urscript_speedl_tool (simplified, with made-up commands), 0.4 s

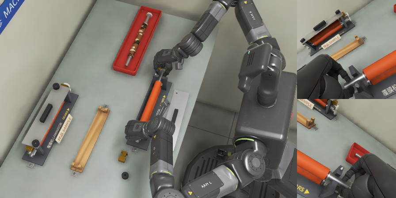R 70 1370 967, -3 100 -9, -95 0 32, 4, tips 15 32 124, 16 57 126, 7 45 63, -10 43 56, -22 42 51. L -29 1372 673, 3 99 10, 95 0 -32, 4, tips 16 -33 124, 17 -58 125, 6 -45 63, -10 -43 56, -22 -42 51. Base. Camera 1456, 1 85 52, 100 -1 0

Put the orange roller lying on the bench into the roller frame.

right: speedl(in_tool([-0.002, 0.001, 0.020, 0.00, 0.00, 0.00]), a=5)
right: rq_move(255)
right: set_thumb([0.000, 0.000, 0.000])
right: set_index([0.000, 0.000, 0.000])
right: set_middle([0.000, 0.000, 0.000])
right: set_ring([0.000, 0.000, 0.000])
right: set_little([0.000, 0.000, 0.000])
left: speedl(in_tool([-0.003, -0.001, 0.020, 0.00, 0.00, 0.00]), a=5)
left: rq_move(255)
left: set_thumb([0.000, 0.000, 0.000])
left: set_index([0.000, 0.000, 0.000])
left: set_middle([0.000, 0.000, 0.000])
left: set_ring([0.000, 0.000, 0.000])
left: set_little([0.000, 0.000, 0.000])
set_base([0.000, 0.000, 0.000])
